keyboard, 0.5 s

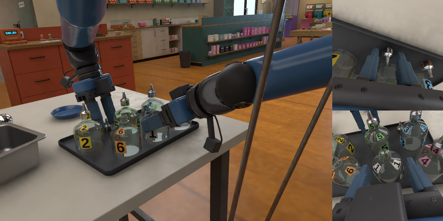R -26 223 551, -64 49 59, 68 0 73, 72. L -176 254 633, 22 96 -14, 54 0 84, 35. Base. Camera 282, -2 34 94, 100 5 0

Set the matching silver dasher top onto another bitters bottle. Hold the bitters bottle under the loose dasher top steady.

R> a9 f8 w9 x40 L> f5 x34
